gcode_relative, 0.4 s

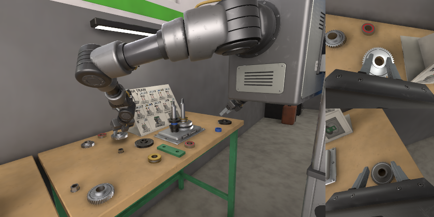R 456 -318 71, 71 0 -71, 0 -100 0, 62. L 692 330 49, 70 0 -71, 0 -100 0, 37. Base. Camera -150 630 358, 79 -57 -22, -60 -80 -6

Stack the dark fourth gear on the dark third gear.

T2 G91 G1 X-10.5 Y-19.0 Z66.3 A0.0 B0.0 C0.0 S0.0
